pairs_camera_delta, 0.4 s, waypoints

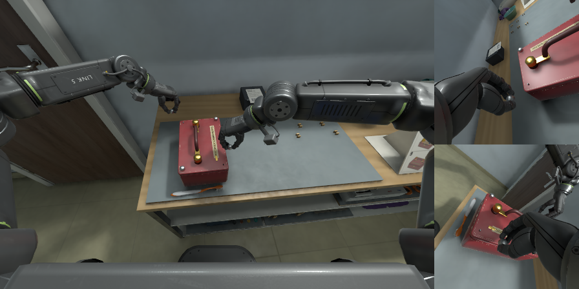R 41 4 490, -1 60 80, -98 -17 12, 9, tips 13 28 105, 20 50 105, 5 49 106, -9 35 48, -18 35 44. L -172 -131 594, -1 60 80, -87 40 -31, 9, tips 12 -27 104, 20 -48 106, 5 -49 105, -8 -35 48, -18 -35 44. Base. Head 0 52. Camera 1307, 0 -61 -79

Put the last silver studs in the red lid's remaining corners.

R: position x=-21 y=+42 z=-17 rotation rx=-0.6 ry=-5.9 rz=-7.8 grip=-9 thumb thumb_x=+1 thumb_y=+10 thumb_z=-3 index index_x=-1 index_y=-4 index_z=-2 middle middle_x=+0 middle_y=-6 middle_z=-3 ring ring_x=+0 ring_y=+0 ring_z=+0 little little_x=+0 little_y=+1 little_z=-1 | L: position x=+38 y=+27 z=-5 rotation rx=-0.1 ry=+6.2 rz=+7.1 grip=-9 thumb thumb_x=+1 thumb_y=-8 thumb_z=-2 index index_x=-1 index_y=+6 index_z=-2 middle middle_x=+0 middle_y=+3 middle_z=-2 ring ring_x=+0 ring_y=+0 ring_z=+0 little little_x=+0 little_y=+1 little_z=+1 | base forward=+0 left=+0 turn_left=+0.0
